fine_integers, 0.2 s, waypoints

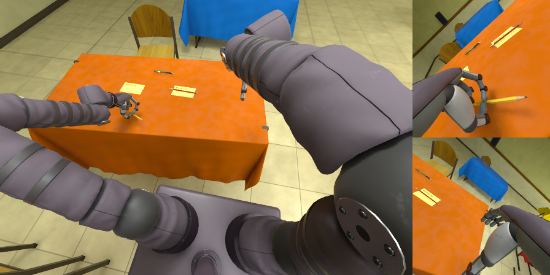R 532 -27 277, 0 0 -100, 100 0 0, 114, tips 15 -24 137, 21 109 141, 4 109 141, -13 110 136, -28 111 118. L 497 483 28, 0 0 -100, -100 0 0, 0, tips 17 -31 122, 25 -44 122, 7 -38 67, -9 -36 59, -23 -35 53. Camera 38 15 696, 51 10 -86, 19 -98 0
53203,-2709,27684,22209,22205,-29,11420,1512,-2437,13742,2104,10921,14063,395,10947,14055,-1254,10999,13594,-2807,11108,11815,49681,48276,2778,22189,-22221,12,0,1663,-3061,12198,2456,-4445,12248,712,-3766,6661,-890,-3583,5897,-2253,-3518,5264

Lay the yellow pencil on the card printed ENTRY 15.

53212,-2719,27626,22209,22205,-11,11420,1511,-2436,13742,2105,10920,14064,394,10946,14055,-1256,10998,13595,-2808,11107,11815,52792,49761,3153,22202,-22209,5,0,1754,-3882,11852,2012,-3731,11745,710,-3768,6633,-890,-3675,5712,-2248,-3435,5400
